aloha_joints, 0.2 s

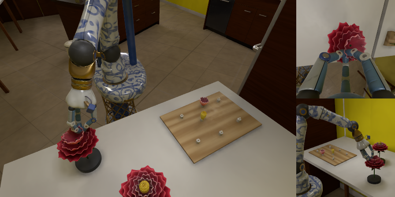R joints -29 15 -52 109 1 38 84, 519 -183 180, 31 -31 -90, -27 -93 23, 0, tips 0 -8 146, 8 4 147, -7 4 146. Torso joints 496. Base. Camera 902 -59 619, -69 22 -69, 33 94 -3
[-0.512, 0.264, -0.902, 1.905, 0.014, 0.657, 1.468, 0.00, 0.000, -0.008, 0.146, 0.008, 0.004, 0.147, -0.007, 0.004, 0.146, 0.496, 0.000, 0.000, 0.000]

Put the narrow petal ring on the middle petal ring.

[-0.507, 0.270, -0.897, 1.912, 0.020, 0.644, 1.464, 0.00, 0.000, 0.002, 0.141, -0.007, -0.004, 0.138, 0.007, 0.000, 0.138, 0.496, 0.000, 0.000, 0.000]
